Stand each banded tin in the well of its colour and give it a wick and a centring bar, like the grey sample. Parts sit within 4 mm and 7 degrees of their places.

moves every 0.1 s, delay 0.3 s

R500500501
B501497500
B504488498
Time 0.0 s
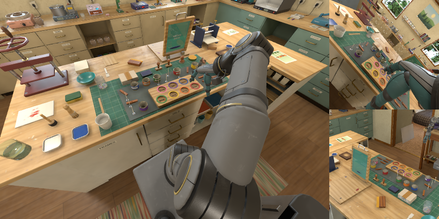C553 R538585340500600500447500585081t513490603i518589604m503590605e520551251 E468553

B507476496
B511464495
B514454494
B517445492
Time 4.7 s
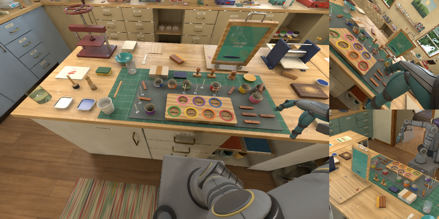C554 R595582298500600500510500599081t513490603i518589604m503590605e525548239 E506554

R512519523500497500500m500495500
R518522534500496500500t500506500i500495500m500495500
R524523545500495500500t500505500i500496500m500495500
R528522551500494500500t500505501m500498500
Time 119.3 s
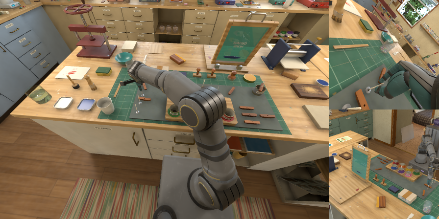C554 R465622377500600500483500599008t513523604i513551606m505536561e522557293 E506554

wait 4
R502499498
R503499496t500503500i500497500
R504499496t500505500i500494500
hold
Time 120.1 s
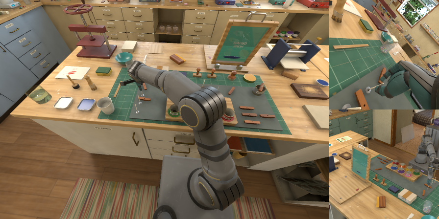C554 R465622377500600500483500599008t513525604i513554606m505536562e522557293 E506554

Rt500505500i501494500
Rt500504500i501494500
Rt500504500i501494499
Rt499505500
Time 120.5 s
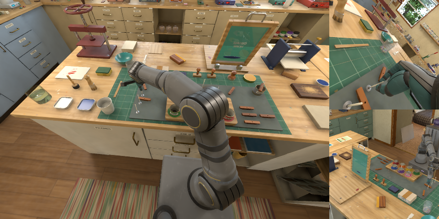C554 R466622376500600500483500599001t513529604i513549606m505536562e522556292 E506554

Rt500501499
Ri500498500m500500499
hold
hold
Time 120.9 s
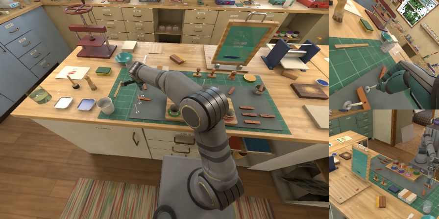C554 R466622376500600500483500599000t512532605i514544606m505536562e522556292 E506554

R502491499
R506483498
R517473492
R529470486
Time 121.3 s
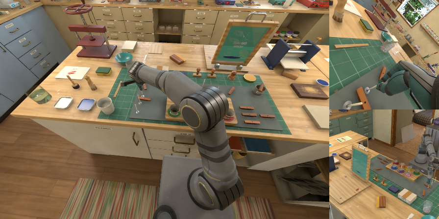C554 R466622376500600500483500599000t513531604i514544606m505536561e522556292 E506554

R542470478501500500500
R550473474
R555478472502500499500
R557482471
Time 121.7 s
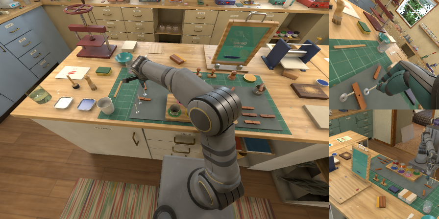C555 R473612372500600500483500599000t513531604i514544606m505536561e527552288 E506554

R558485470502500498500
R558487470
R558489470501501499500
R558492470501500499500
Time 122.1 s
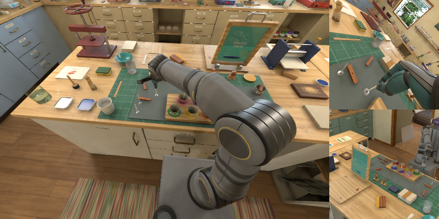C554 R490606363500600503483497599000t513531604i514544606m505536561e536545272 E506554

R559495470502500499500e519503452
R559498470
R557504471501500499500
R553510473501500499500
